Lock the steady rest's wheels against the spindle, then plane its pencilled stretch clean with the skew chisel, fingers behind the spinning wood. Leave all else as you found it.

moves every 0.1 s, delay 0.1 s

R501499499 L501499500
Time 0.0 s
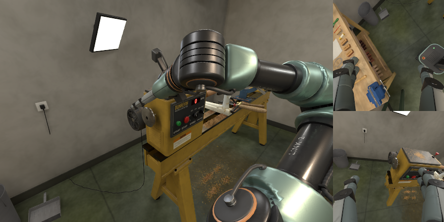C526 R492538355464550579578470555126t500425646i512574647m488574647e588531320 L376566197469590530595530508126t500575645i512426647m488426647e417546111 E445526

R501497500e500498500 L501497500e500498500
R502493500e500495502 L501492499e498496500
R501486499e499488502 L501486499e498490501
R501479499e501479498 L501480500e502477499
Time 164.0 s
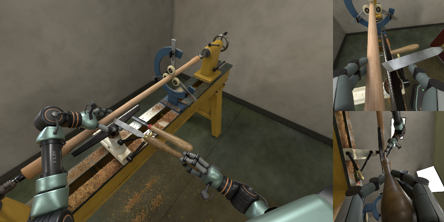C546 R515634315416486553513401495012t500485643i512512644m488516646e595614216 L440629358560562550561505421090t500554645i512448646m488446646e427618256 E483546

hold
Lm500507500
Li500503501m500508501
hold
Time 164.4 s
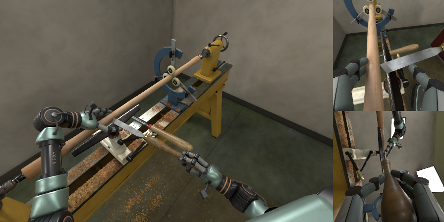C546 R514634316416486553513401495012t500485643i512512644m488516646e594614217 L440629357560562551561506421090t500554645i512448646m488445646e427619256 E483546

Li500502501m500509501
hold
Li500502501m500509501
Lm500510501
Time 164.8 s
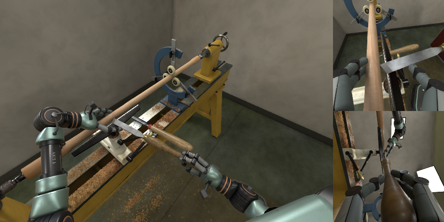C546 R515634316416486553513401495012t500485643i512512644m488516646e594614217 L440629357560562551561506421090t500554645i512447647m488445646e427619256 E483546

hold
Lm500510501
Li500503501m500510501
Lm500511501
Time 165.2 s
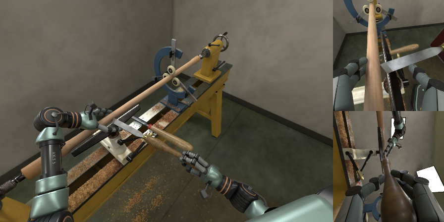C546 R515634315416486553513401495012t500485643i512512644m488516646e595614217 L440629357560562550561505421091t500554645i512447647m488446646e427619256 E483546

hold
hold
Lm500511501
Li500504501
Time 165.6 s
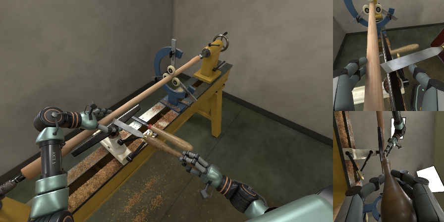C546 R515634315416486553513401495012t500485643i512512644m488516646e595614217 L440629357560562550561505421091t500554645i512446647m488446646e427619256 E483546

hold
Lm500511501
Li500505500m500512501
hold
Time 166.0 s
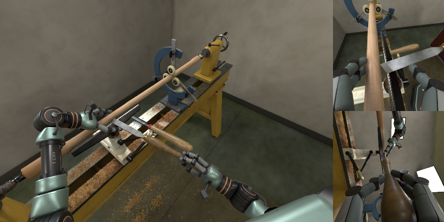C546 R515634315416486553513401495012t500485643i512512644m488516646e595614217 L440629357560562550561505421091t500554645i512446647m488446646e427619256 E483546

hold
R501499498
R502499497
Lm500512501
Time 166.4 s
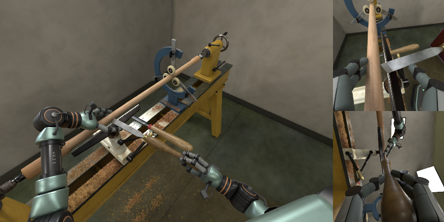C546 R515634315416486553513401495012t500485643i512512644m488516646e595614217 L440629357560562551561506421089t500554645i512448646m488446646e427619256 E483546

hold
R501499499 Li500502501
Lm500512501
hold
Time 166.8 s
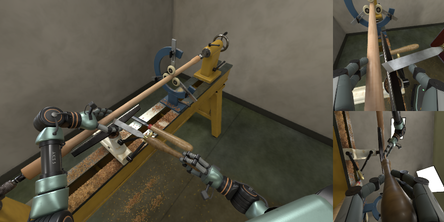C546 R515634315416486553513401495012t500485643i512512644m488516646e595614216 L440629357560562551561506421090t500554645i512448647m488447647e427619256 E483546

Li500502500
hold
R499499499 L502503498
R497499499 L500502500
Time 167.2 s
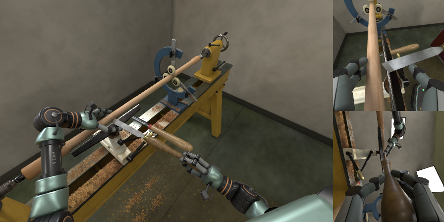C546 R515634315416486553513401495012t500485643i512512644m488516646e596614216 L440630357560562550561505421090t500554645i512447646m488447647e427619256 E483546

R497498499 L499502500
R498498499
Li500502501m500508500
Lm500507500
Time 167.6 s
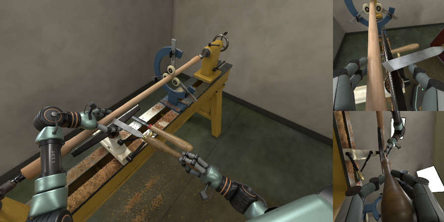C546 R514634315416486553513401495012t500485643i512512644m488516646e594614216 L439630358561562550561504421088t500554645i512447646m488450647e426618256 E483546

R500499500 Lm500506500
L502500499
R500499500500500500500 Lm500505500
Lm500504500
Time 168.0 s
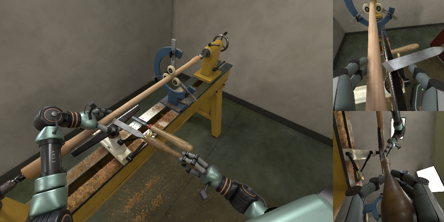C546 R514634315416486553513401495012t500485643i512512644m488516646e594614216 L439630358561562550561504421088t500554645i512447647m488450647e426618257 E483546

Lm500504500
Lm500504500
Lm500503500
hold
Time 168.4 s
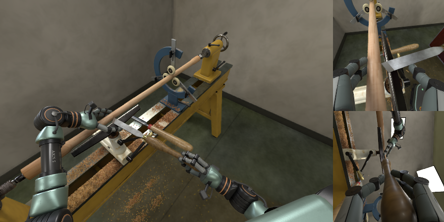C546 R514634315416486553513401495012t500485643i512512644m488516646e594614216 L439630358561562550561504421089t500554645i512447647m488450647e426618257 E483546

Lm500502500
Li500503500
Lm500502500
Lm500502500
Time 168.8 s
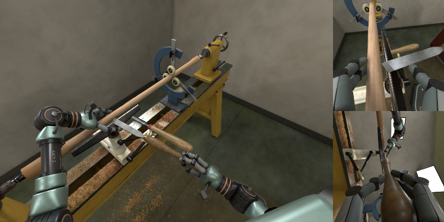C546 R514634315416486553513401495012t500485643i512512644m488516646e594614216 L439630358561562550561504421089t500554645i512447647m488449647e426618257 E483546

Li500503500m500501500
hold
hold
L501501499m500501500
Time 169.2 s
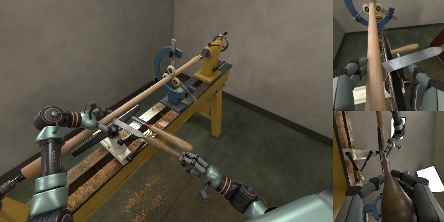C546 R514634315416486553513401495012t500485643i512512644m488516646e594614216 L440630358561562550561504420089t500554645i512447646m488448647e426618257 E483546

Lt500501500
Lm500501500
Lm500500501
R500499500 Lm500500501
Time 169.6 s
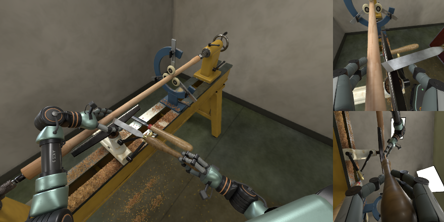C546 R514634315416486553513401495012t500485643i512512644m488516646e594614216 L440630358561562550560504420090t500554645i512447646m488448647e426618257 E483546

Lm500500501
Lm500500499
R500499499
R501499497 Lm500499499
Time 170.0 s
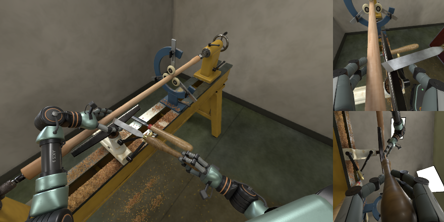C546 R514634315416486553513401495012t500485643i512512644m488516646e594614216 L440630358561562549560504420090t500555645i512446646m488448647e426618257 E483546

R502499497
Lt500499500
hold
Li500504501
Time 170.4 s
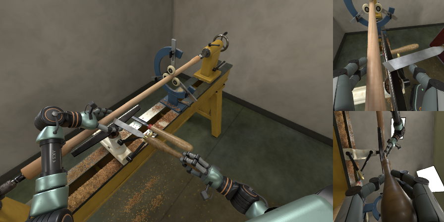C546 R515634315416486553513401495012t500485643i512512644m488516646e595614216 L440630358561562549560504420091t500555645i512446646m488447646e426618257 E483546

hold
hold
hold
L501500497
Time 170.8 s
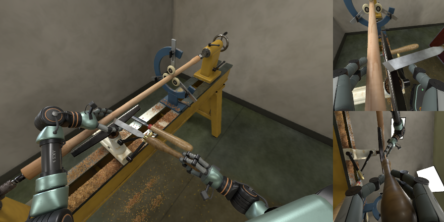C546 R515634315416486553513401495012t500485643i512512644m488516646e595614216 L440630358561562549561504420090t500554645i512446647m488447646e426618257 E483546

L502500495
L503500494i500505500
L503501493
L503502494m500503501
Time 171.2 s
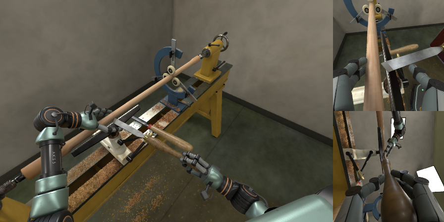C546 R515634315416486553513401495012t500485643i512512644m488516646e595614216 L440629357560562550561505421092t500554645i512447646m488444646e427619256 E483546

R500499499 L503503495i500504501m500505501
Lm500508501
Lm500510501
Li500503501m500511501
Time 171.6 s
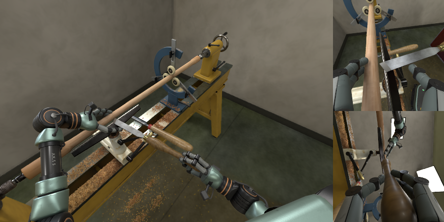C546 R515634315416486553513401495012t500485643i512512644m488516646e595614216 L441628356560562551561506421092t500554645i512448646m488441646e427619255 E483546

Lm500512501
Li500502501m500513502
Lm500514502
Lm500515502
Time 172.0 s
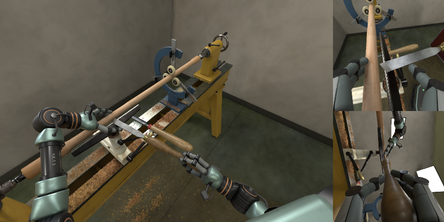C546 R515634315416486553513401495012t500485643i512512644m488516646e595614216 L441628356560562551561506421092t500554645i512448647m488442646e427619255 E483546

Lm500516502
Li500501501m500517502
Lm500518502
hold
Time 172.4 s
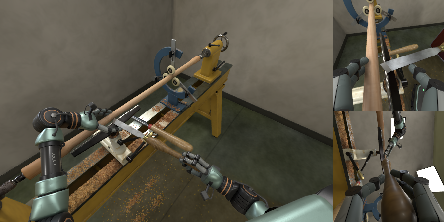C546 R515634315416486553513401495012t500485643i512512644m488516646e595614216 L441628356560562551561507421091t500554645i512449647m488442646e427619255 E483546

Lm500519501
Li500499500m500520501
Lm500521501
Lm500522501
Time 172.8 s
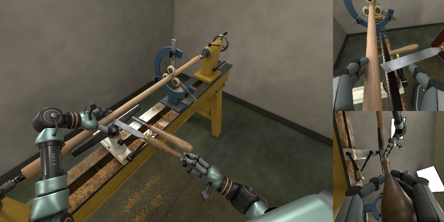C546 R515634314416486553513401495012t500485643i512512644m488516646e595614216 L441628356560562551561507421091t500554645i512449647m488443646e427619255 E483546

Li500499500m500522501
Li500499500m500523501
L503505496m500523501
Lm500524501
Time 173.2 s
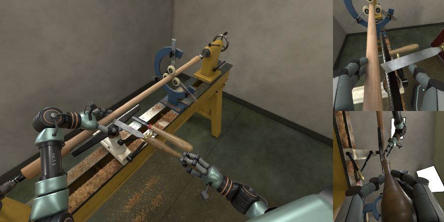C546 R515634314416486553513401495012t500485643i512512644m488516646e595613216 L440629356560562551561506421091t500554645i512447647m488444646e427619255 E483546

hold
Lm500524500
Lm500525500
hold
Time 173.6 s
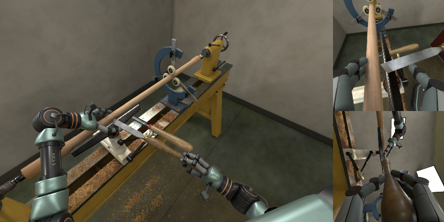C546 R515634314416486553513401495012t500485643i512512644m488516646e596613216 L440629356560562551561506421091t500554645i512447647m488444646e427619255 E483546

Lm500526500
hold
Li500500499m500526500
Lm500527500
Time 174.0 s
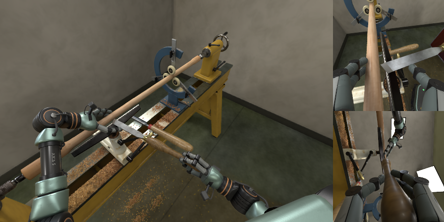C546 R515634314416486553513401495012t500485643i512512644m488516646e596613216 L440629356560562551561506421091t500554645i512447647m488445646e427619255 E483546

hold
hold
Li500501500m500528499
hold
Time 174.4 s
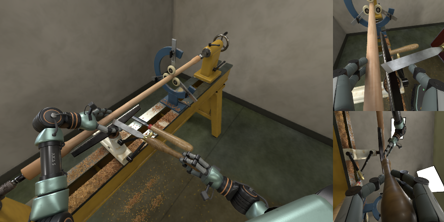C546 R515634314416486553513401495012t500485643i512512644m488516646e596613215 L440629356560562551561506421091t500554645i512447646m488445646e428619255 E483546

hold
Li500501501m500528500
Lm500528500
Lm500529499
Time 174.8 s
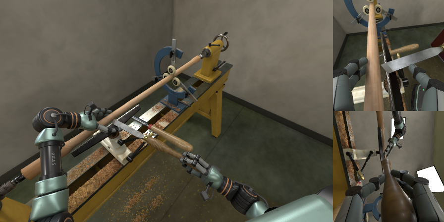C546 R515634314416486553513401495012t500485643i512512644m488516646e596613215 L440629356560562551561506421090t500554645i512447646m488446646e428619255 E483546

hold
hold
hold
Lm500530499
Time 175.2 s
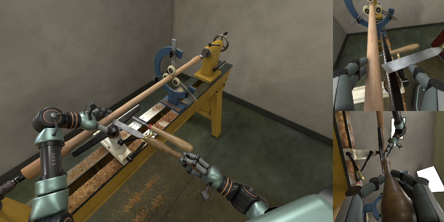C546 R515634314416486553513401495012t500485643i512512644m488516646e596613215 L440629356560562551561507421090t500554645i512447647m488446646e428619255 E483546

hold
Li500499500
hold
Lm500531499
